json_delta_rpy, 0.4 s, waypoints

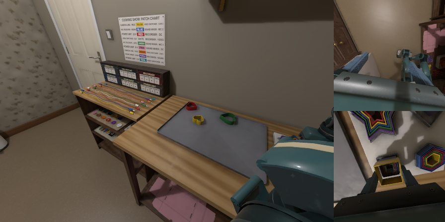R 70 -647 69, 1 1 -100, -90 -44 -1, 59. L 332 434 296, 0 0 -100, 0 -100 0, 110. Base. Head -32 33. Camera 105 -47 470, 71 -44 -55, -53 -85 0

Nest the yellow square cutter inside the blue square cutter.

{"right": {"position": {"x": 0.7, "y": -0.3, "z": -20.9}, "grip": 0.45}}
